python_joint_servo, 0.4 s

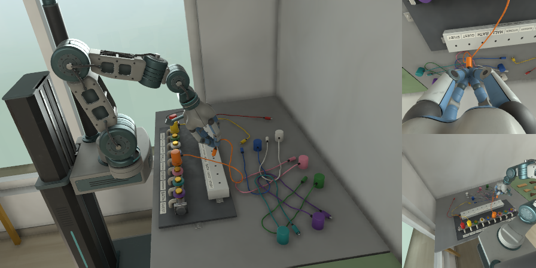R joints 73 -77 -22 139 -1 41 -33, 408 -134 197, 36 4 -93, 74 60 31, 0, tips 0 -8 160, 11 0 161, 0 11 159, -12 0 160. Torso joints 583. Base. Camera 291 -1046 782, 7 85 -52, 98 -14 -10
arm.servo_j([1.272, -1.339, -0.380, 2.433, -0.017, 0.721, -0.570])
arm.gripper.move(0.000)
arm.move_thumb(0.000, -0.008, 0.160)
arm.move_index(0.011, 0.000, 0.161)
arm.move_middle(0.000, 0.011, 0.159)
arm.move_ring(-0.012, 0.000, 0.160)
torso.move(0.583)
base.move(0.000, 0.000, 0.000)

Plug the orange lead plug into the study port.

arm.servo_j([1.666, -1.687, -0.180, 2.583, 0.038, 0.152, -0.738])
arm.move_thumb(0.000, 0.004, 0.155)
arm.move_index(-0.005, 0.000, 0.153)
arm.move_middle(0.000, -0.002, 0.152)
arm.move_ring(0.003, 0.000, 0.153)
